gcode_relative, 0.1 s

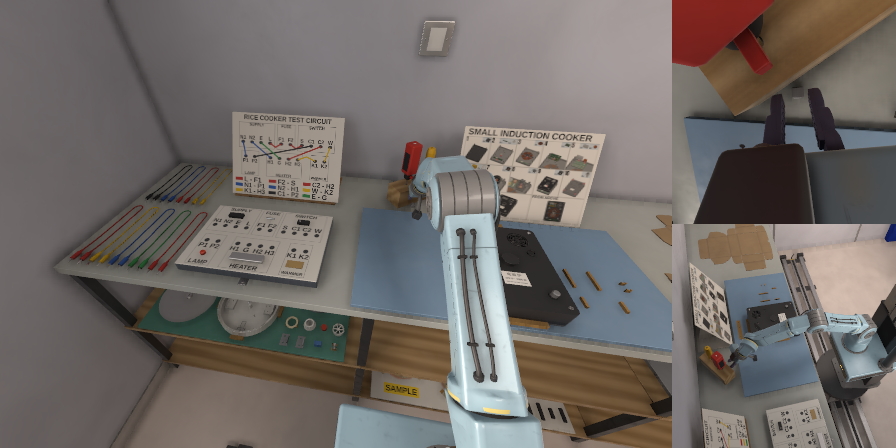R 809 50 55, 57 12 -81, 20 -98 0, 25. Base. Camera 22 198 598, 74 12 -67, 16 -99 0

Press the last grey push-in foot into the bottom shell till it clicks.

G91 G1 X1.2 Y-0.8 Z-9.3 A0.0 B0.0 C-1.0 S25.1
